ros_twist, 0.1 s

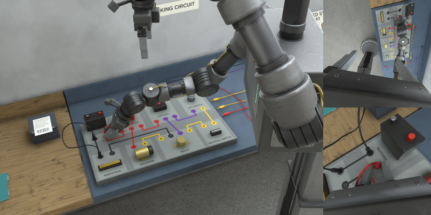R 684 -264 55, 65 3 -76, 6 -100 0, 28. L 450 -80 590, 0 0 -100, 0 -100 0, 110. Base. Camera 317 898 1135, 8 -77 -63, -100 -6 -5

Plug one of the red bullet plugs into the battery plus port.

right_twist: {linear: {x: -0.016, y: -0.012, z: 0.029}, angular: {x: 0.00, y: 0.00, z: 0.00}}
right_gripper: {position: 0.028}
left_twist: {linear: {x: 0.000, y: 0.000, z: 0.000}, angular: {x: 0.00, y: 0.00, z: 0.00}}
left_gripper: {position: 0.110}
cmd_vel: {linear: {x: 0.000, y: 0.000}, angular: {z: 0.00}}
